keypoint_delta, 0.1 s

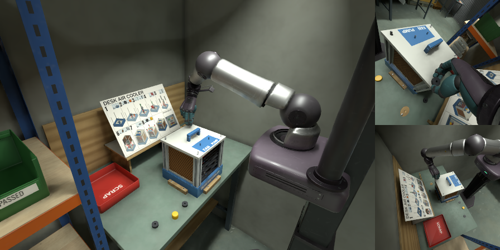R 22 482 977, 1 100 0, -36 0 -93, 19, tips 14 28 124, 24 63 125, 6 63 125, -10 41 57, -22 41 51. Base. Camera 735, 0 46 89, 100 -1 0

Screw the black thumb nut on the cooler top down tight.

R501499502504499476490499524t503515496i499493498m499491496r500502499l500500499 B500500500
